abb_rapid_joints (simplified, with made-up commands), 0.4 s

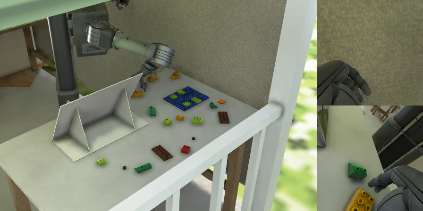R joints 78 34 -119 116 104 -63 -98, 252 -97 33, 0 0 -100, -98 17 0, 78, tips 13 -6 105, 20 85 106, 5 85 105, -8 34 56, -18 33 50. L joints 70 136 -87 130 51 -23 51, 300 559 272, 31 15 -94, -85 -39 -34, 9, tips 14 -24 91, 14 -55 92, 5 -37 62, -8 -34 56, -18 -33 50. Torso joints 761. Base. Camera -37 -1831 1077, 19 82 -55, 97 -23 0
T_ROB_R: MoveAbsJ [77.6,33.6,-118.9,116.1,104.1,-62.6,-97.7], v10, fine, tool0;
T_ROB_R: g_MoveTo 78.5;
T_ROB_R: Set_thumb [12.6,-5.9,104.6];
T_ROB_R: Set_index [19.8,85.2,105.6];
T_ROB_R: Set_middle [5.0,85.1,105.4];
T_ROB_R: Set_ring [-8.1,34.1,56.1];
T_ROB_R: Set_little [-17.8,32.9,50.3];
T_ROB_L: MoveAbsJ [70.3,135.7,-86.8,129.6,50.7,-23.1,51.1], v10, fine, tool0;
T_ROB_L: g_MoveTo 8.9;
T_ROB_L: Set_thumb [14.3,-24.0,91.0];
T_ROB_L: Set_index [14.5,-54.6,91.9];
T_ROB_L: Set_middle [5.4,-36.5,61.9];
T_ROB_L: Set_ring [-8.2,-34.1,55.6];
T_ROB_L: Set_little [-17.7,-33.1,50.3];
Set_torso [761.0];
Set_base [0.0,0.0,0.0];

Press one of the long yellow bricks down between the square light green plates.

T_ROB_R: MoveAbsJ [76.2,33.3,-119.3,114.7,103.1,-61.9,-98.4], v30, fine, tool0;
T_ROB_R: g_MoveTo 78.4;
T_ROB_R: Set_thumb [12.8,-6.1,104.6];
T_ROB_R: Set_middle [5.0,84.7,104.6];
T_ROB_R: Set_little [-17.6,32.9,50.4];
T_ROB_L: g_MoveTo 8.4;
T_ROB_L: Set_thumb [14.4,-24.1,91.0];
T_ROB_L: Set_index [14.8,-53.8,91.6];
T_ROB_L: Set_middle [5.4,-36.6,61.4];
T_ROB_L: Set_ring [-8.3,-34.2,54.9];
T_ROB_L: Set_little [-17.5,-33.2,50.3];
